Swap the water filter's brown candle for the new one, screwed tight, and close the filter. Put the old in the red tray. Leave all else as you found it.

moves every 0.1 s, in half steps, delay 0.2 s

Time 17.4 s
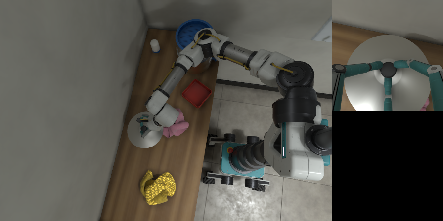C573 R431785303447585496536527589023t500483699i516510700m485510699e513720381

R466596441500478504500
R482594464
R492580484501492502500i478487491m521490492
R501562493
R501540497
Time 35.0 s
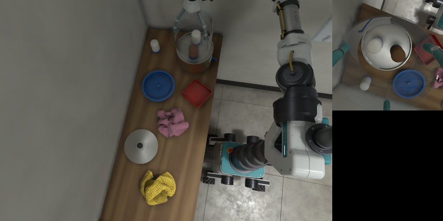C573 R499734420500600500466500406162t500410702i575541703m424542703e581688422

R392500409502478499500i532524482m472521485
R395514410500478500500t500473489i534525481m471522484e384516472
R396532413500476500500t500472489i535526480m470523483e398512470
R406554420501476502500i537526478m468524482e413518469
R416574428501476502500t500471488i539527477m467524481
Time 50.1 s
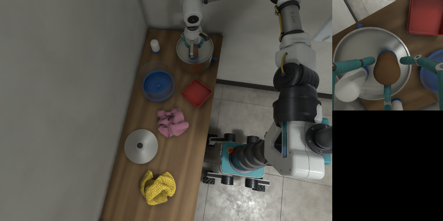C573 R502771413500600500404500470056t500465700i530517699m470517699e590688422

hold
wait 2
Rt500505500i496497500m504498500
hold
Rt500505500i496497500m504498500
Rt500501500i496498500m500499500
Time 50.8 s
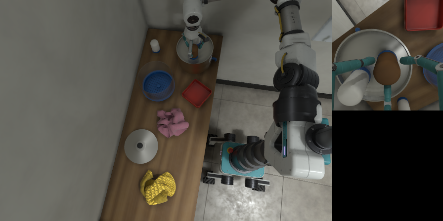C573 R502771413500600500403500474052t500468700i528516699m472516699e590688422

Ri496498500
Rt500505499i495497499m505497499
Rt500513497i486492496m516491496
Rt500521494i477487492m526486492
R501496497501474502500t500522494i474485491m527485491
R501496497501426502500t500521494
R501496497500382500500i474485491
R501496497502354499500
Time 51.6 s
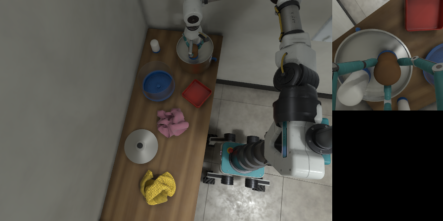C573 R502771413500600500406500467045t500471699i524514699m474515699e590687422

R500496496502344499500
R500496496500340500500
R500496496500340500500
R500496496500338500500
R500496496500338500500
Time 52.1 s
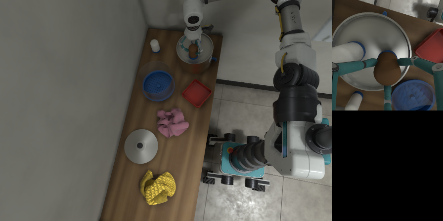C573 R502771413500600500477500403045t500471699i524514699m474515699e590687422

R500496496500338500500
R499496494500338500500
R499496494500338500500
R499496494500338500500
R501496493500338500500
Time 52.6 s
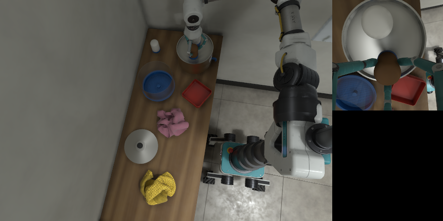C573 R502771413500600500577500437045t500472699i525514699m475515699e590688422

R501496493500338500500
R501496493500338500500
R502496495500338500500
R502496495500338500500
R504496494500338500500
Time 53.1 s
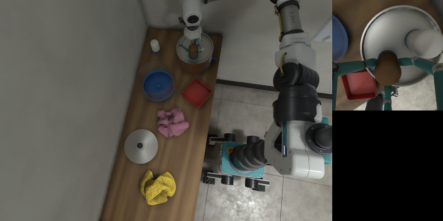C573 R501771413500600500591500542044t500472699i524514699m475515699e589688422

R504496494500338500500
R502496495500338500500
R503496497499338498500
R503496497499338498500
R503496497499340498500
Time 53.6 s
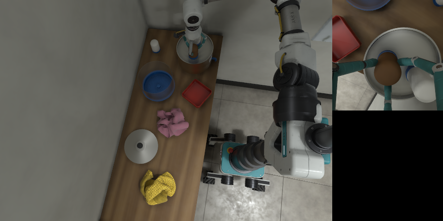C573 R501771413500600501501499600044t500472699i524514699m475515699e590687422

R503496497500340500500
R503496497500338500500
R501496497500364500500
R501496497500412500500
hold
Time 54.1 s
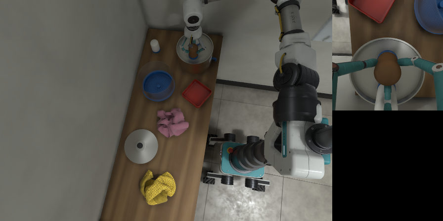C573 R502771413500600501411500545044t500472699i524514699m474515699e590687422

hold
hold
Rt500519495i474485490m528485490
hold
Rt500514496i480489493m521489493
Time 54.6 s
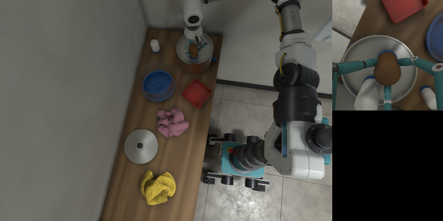C573 R502771413500600500402500519045t500471699i524514699m474515699e590687422

Rt500505499i493496498m507496498
R501496497500502500500t500499500i501500500m499500500
R501496497500506500500t500499500i501501500m499501500
R501496497500516500500t500499500i501501500m499501500
R501498497500556500500t500498500i502501500m498501500
R501498497500600500500t500497500i503502500m497501500
R503498497500636500500m498501500
R503498497500652500500i503502500
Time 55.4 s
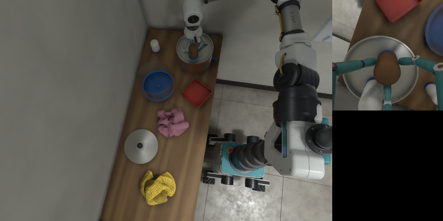C573 R501771413500600500410500543052t500467699i527516699m471517699e590687422

R503496497500658500500
R501496497500660500500t500499500
R501496497500660500500
R501498497500660500500
R501498497501660502500
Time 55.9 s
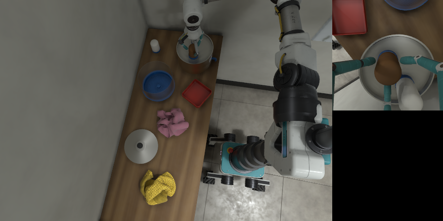C573 R502771413500600500496500600056t500466699i530518699m470517699e590688422

R501496497501660502500
R501496497501660502500
R501496497500660500500t500500501
R501498497500660500500
R501498497500660500500
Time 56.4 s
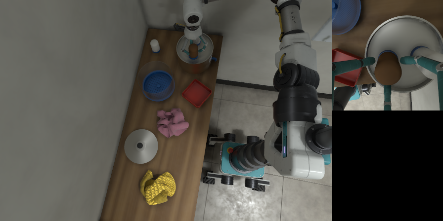C573 R501771413500600500588500548057t500465699i530518699m470517699e590687422

R503498497500660500500
R503498497500660500500
R503496497500660500500
R501496497500660500500
R502496499500660500500
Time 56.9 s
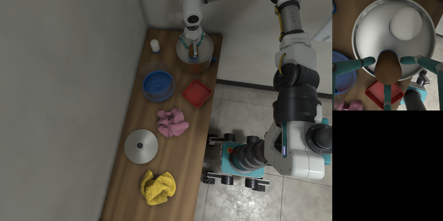C573 R501771413500600500582500443057t500465700i530518699m470517699e590687422

R502498499500660500500
R501498497500660500500
R501496497500660500500
R501496497500660500500
R501496497500660500500
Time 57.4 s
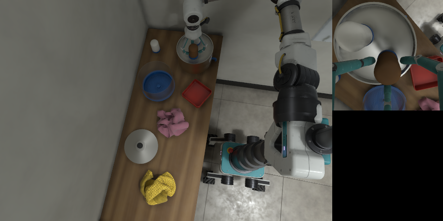C573 R501771413500600500485500401057t500465700i530518699m470517699e590687422

R501498497500660500500
R501498497500652500500
R501498497500610500500
R501498497500564500500
hold
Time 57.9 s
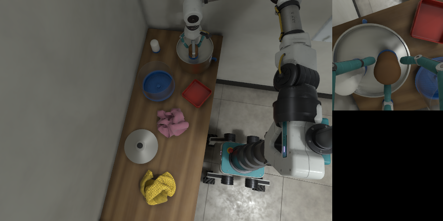C573 R501771413500600500407500463057t500465700i530518699m470517699e590687422

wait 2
R503496497
hold
Rt500506500i496498500m504498500
hold
Rt500506500i496498500m504498500
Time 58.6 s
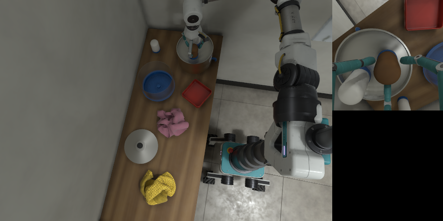C573 R501771413500600500403500474056t500466700i530518699m470517699e590687422

Rt500500499i496497500m504498500
Ri496497500m500499500
Rt500505499i497498499m504498499
Rt500514497i487493496m514492496
Rt500522494i478488492m524487492
R501498497500472500500t500523493i474485491m527484491
R499496498500426500500t500522494
